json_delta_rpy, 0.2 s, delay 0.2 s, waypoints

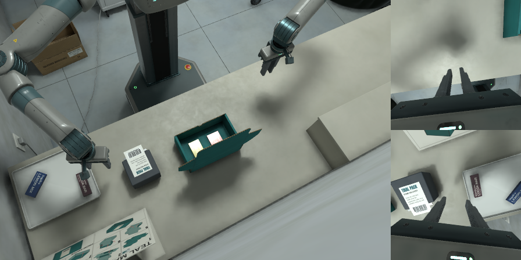R 586 -508 964, 0 0 -100, -40 -92 0, 62. L 501 283 996, 0 0 -100, 0 -100 0, 24. Base. Camera 982 -347 2084, -31 20 -93, 44 90 5

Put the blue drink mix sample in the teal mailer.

{"right": {"position": {"x": -51.0, "y": -192.8, "z": -12.8}, "rotation": {"roll": -0.5, "pitch": -0.2, "yaw": -17.2}}, "left": {"position": {"x": 0.1, "y": 0.1, "z": 0.2}, "rotation": {"roll": -0.1, "pitch": 0.0, "yaw": 0.0}}, "base": {"forward": 0.0, "left": 0.2, "turn_left": 0.0}}
